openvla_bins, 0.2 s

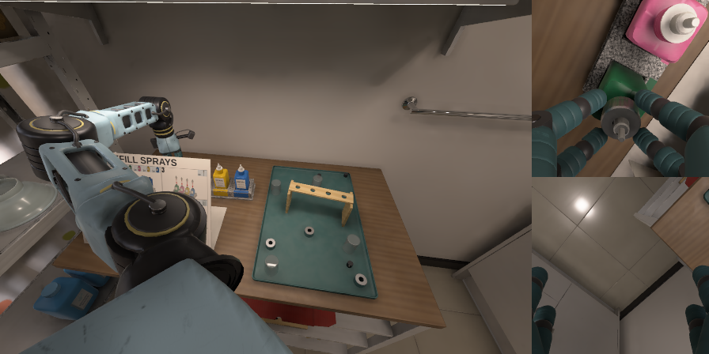R 505 157 202, 0 73 68, -58 -56 60, 112, tips 19 -66 131, 19 66 131, -19 66 131, -19 -66 131. L -331 -44 756, 0 73 68, 37 63 -68, 21, tips 18 19 131, 19 -19 131, -19 -19 131, -19 19 131. Base. Head 55 43. Camera 607, 0 -73 -68

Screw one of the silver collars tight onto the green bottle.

128 128 128 128 128 128 255 128 128 128 128 128 128 128 128 128 128 128 128 128 128 128 127 70 74 48 128 128 128 128 128 128 128 128 128 128 128 128 128 128 128 128 128
